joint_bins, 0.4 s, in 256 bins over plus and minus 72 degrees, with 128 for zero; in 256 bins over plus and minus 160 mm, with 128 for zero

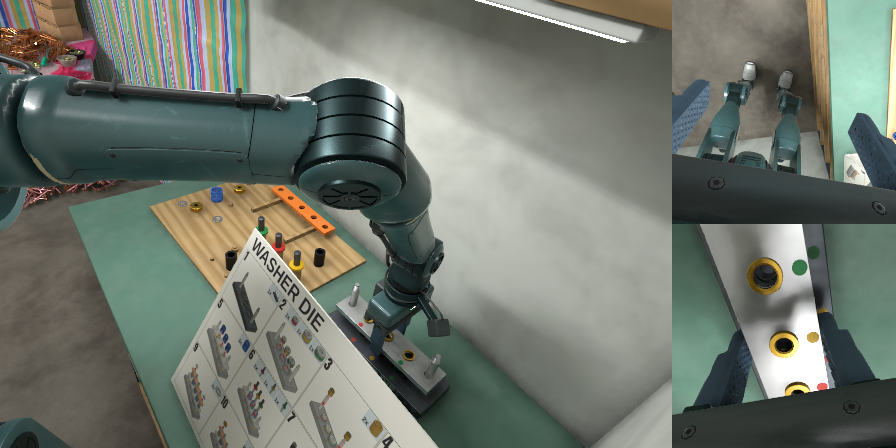R joints 66 109 -125 75 -56 38 -80, 69 -695 52, 1 0 -100, -44 90 0, 52. L joints 116 8 -92 75 114 -98 68, 457 -16 438, 0 0 -100, 0 -100 0, 110. Torso joints 487. Base. Camera -308 -421 637, 74 -28 -62, -26 -96 12

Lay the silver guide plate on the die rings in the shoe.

129 127 127 127 129 128 127 143 128 128 128 128 128 128 128 255 128 128 128 128
